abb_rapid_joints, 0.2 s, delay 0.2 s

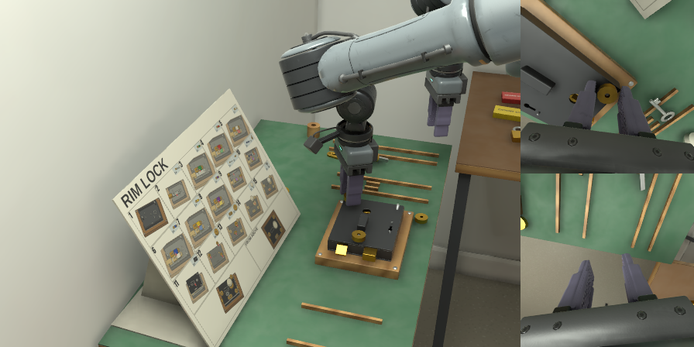R joints 75 76 -123 140 -58 -37 -58, 188 -306 132, 0 0 -100, 38 -93 0, 40. L joints 64 -6 -105 79 -73 -23 23, 330 -92 64, 1 0 -100, 48 -87 1, 32. Torso joints 593. Base. Camera 124 1078 826, 27 -81 -52, -95 -31 -2
T_ROB_R: MoveAbsJ [75.4,75.6,-123.3,140.1,-57.7,-37.1,-57.6], vmax, fine, tool0;
T_ROB_R: g_MoveTo 39.8;
T_ROB_L: MoveAbsJ [64.1,-5.8,-104.9,78.8,-72.8,-23.2,23.4], vmax, fine, tool0;
T_ROB_L: g_MoveTo 31.8;
Set_torso [593.1];
Set_base [0.0,0.0,0.0];

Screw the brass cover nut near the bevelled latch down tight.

T_ROB_R: MoveAbsJ [75.4,75.6,-123.3,140.1,-57.6,-37.1,-57.7], vmax, fine, tool0;
T_ROB_L: MoveAbsJ [63.9,-5.8,-104.4,78.4,-73.0,-22.9,30.0], vmax, fine, tool0;
T_ROB_L: g_MoveTo 0.0;
Set_base [-0.1,0.1,0.0];
